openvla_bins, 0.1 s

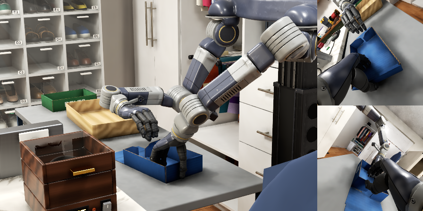R -26 103 1742, 39 89 -25, 49 -43 -76, 23, tips 16 34 121, 21 69 124, 4 75 124, -13 79 122, -28 81 109. L 43 196 1581, 4 97 22, 66 14 -73, 62, tips 15 -9 125, 20 -90 125, 4 -82 124, -13 -81 122, -27 -83 109. Base. Camera 1466, -2 -97 -25

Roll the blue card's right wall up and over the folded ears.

112 128 133 136 127 134 119 128 128 128 128 128 128 128 128 128 128 128 128 128 128 128 128 128 128 128 128 128 158 128 128 128 128 128 128 128 128 128 128 128 128 128 128 128 128 128 128
